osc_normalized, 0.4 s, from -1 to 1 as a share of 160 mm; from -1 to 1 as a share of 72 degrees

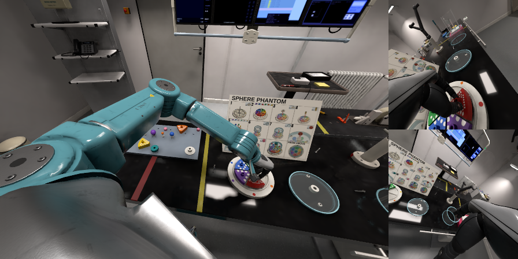R 341 -356 427, 0 0 -100, 100 0 0, 96, tips 15 -12 123, 21 106 124, 4 106 125. L 449 24 76, -7 -5 -100, -81 58 3, 2, tips 16 -34 124, 17 -57 126, 7 -45 63. Base. Head 39 42. Camera 94 53 564, 58 47 -67, 63 -77 0

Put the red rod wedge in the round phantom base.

[0.000, 0.000, 0.000, 0.000, 0.000, 0.000, -1.00, 0.000, 0.000, 0.000, 0.000, 0.000, 0.000, 0.000, 0.000, 0.000, 0.004, 0.003, -0.060, 0.002, -0.002, 0.000, 1.00, 0.000, 0.000, 0.000, 0.000, 0.000, 0.000, 0.000, 0.000, 0.000, 0.000, 0.000, 0.000, 0.000, 0.000]
